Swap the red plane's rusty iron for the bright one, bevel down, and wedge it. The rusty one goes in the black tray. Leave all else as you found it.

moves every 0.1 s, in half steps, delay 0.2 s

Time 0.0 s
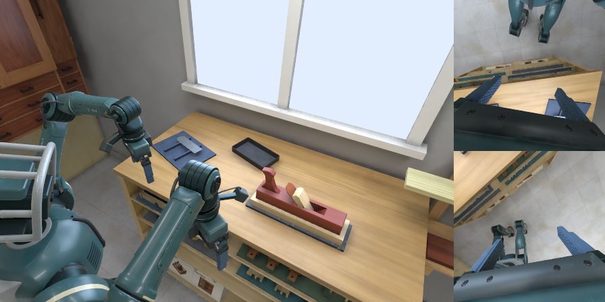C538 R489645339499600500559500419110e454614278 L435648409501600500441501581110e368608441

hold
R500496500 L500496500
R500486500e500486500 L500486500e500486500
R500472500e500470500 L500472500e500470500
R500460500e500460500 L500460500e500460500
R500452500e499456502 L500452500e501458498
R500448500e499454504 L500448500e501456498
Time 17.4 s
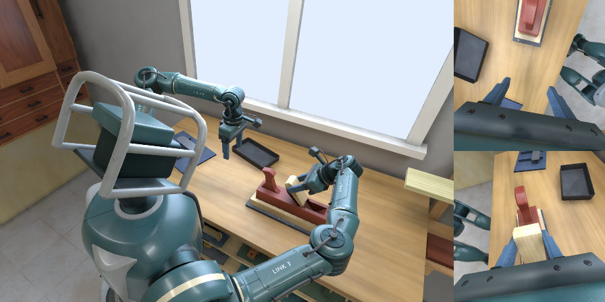C538 R557674420440571537553500585047e556634332 L507658445500600500446500416076e435600469

R556458431489500483500 L501500499
R558466424488500481500 L514500492501498501500
R559464423486500480500 L530500485504498504500
R560466421486500480500 L550502475504500507500
R559468423488500481500 L569502465505500509500
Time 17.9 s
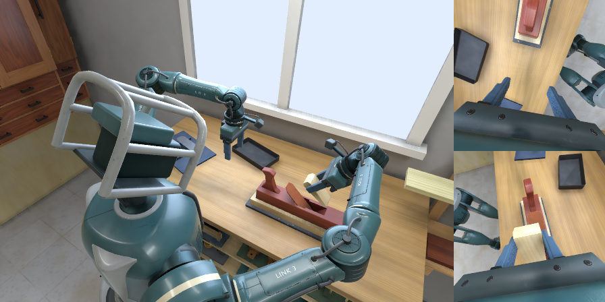C538 R571661402452582531553499585047e559623321 L510658443498600501446500416076e440598468

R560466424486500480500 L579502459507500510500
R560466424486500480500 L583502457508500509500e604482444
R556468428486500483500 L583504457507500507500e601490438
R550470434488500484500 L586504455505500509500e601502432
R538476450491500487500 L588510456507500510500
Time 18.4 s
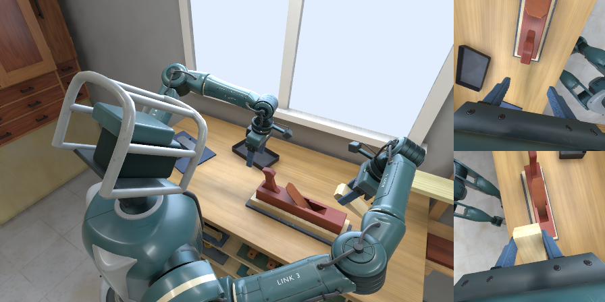C538 R588652382468593520553500585047e559614313 L531659432489599507446500416076e467593455

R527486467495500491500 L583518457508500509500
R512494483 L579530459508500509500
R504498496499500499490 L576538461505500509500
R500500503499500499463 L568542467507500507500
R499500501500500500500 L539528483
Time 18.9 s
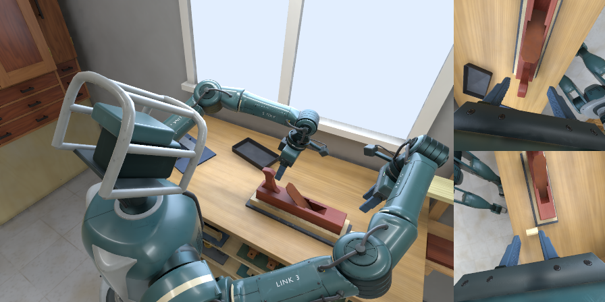C538 R594649373475596516553500585037e558612311 L553665420479597512447499415076e493602435

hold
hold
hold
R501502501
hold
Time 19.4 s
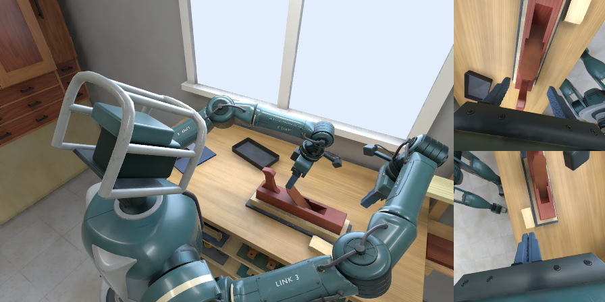C538 R594649374475596516553500585000e558612311 L558669418478596514447500415076e498607429

hold
R500516497497500497540 L509508497
R502534493496500493540 L517516492501500501500
R503558489493500490540 L527526488501500504500
R505578485492500486540 L532528487
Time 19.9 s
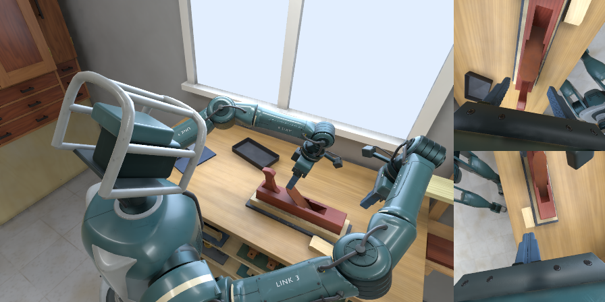C538 R594652373477596514553500585008e559613309 L560670417478596515447501415076e499609427

R505590485489500483540 L526524487501502501500
R503592483488500481500 L516516491501502501500
R502590484489500483500 L509510497
R503580486491500484500 L506506500
R503560489492500488500
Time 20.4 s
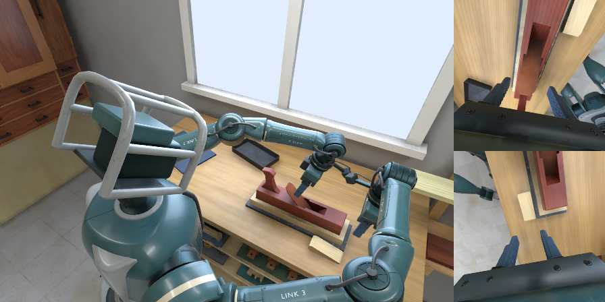C538 R595676369492600505553500585053e561619301 L565676415475596515446500416076e505617419

R502538493496500493500 L501500499
R500518497
R499506499499500499500
R500500500
hold
